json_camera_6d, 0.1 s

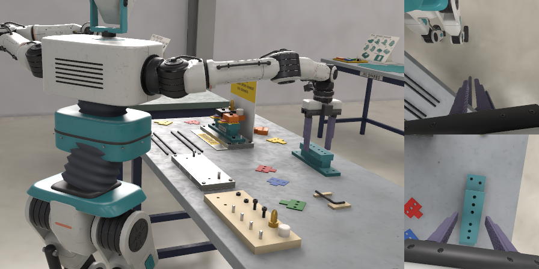R 401 43 1651, -5 96 28, 96 -4 29, 74. L -423 -136 1812, -5 96 28, -96 -12 26, 17. Base. Camera 546, 5 -96 -28
{"right": {"position": [0.401, 0.043, 1.651], "rotation": [-0.293, -0.279, 0.915, 0.955, -0.038, 0.294], "gripper": 0.074}, "left": {"position": [-0.423, -0.136, 1.812], "rotation": [-0.282, 0.254, -0.925, -0.958, -0.125, 0.257], "gripper": 0.017}, "base": [0.000, 0.000, 0.000]}

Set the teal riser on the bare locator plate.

{"right": {"position": [0.399, 0.063, 1.658], "rotation": [-0.292, -0.280, 0.914, 0.955, -0.038, 0.294], "gripper": 0.074}, "left": {"position": [-0.423, -0.136, 1.812], "rotation": [-0.282, 0.254, -0.925, -0.958, -0.125, 0.257], "gripper": 0.017}, "base": [0.000, 0.000, -0.001]}
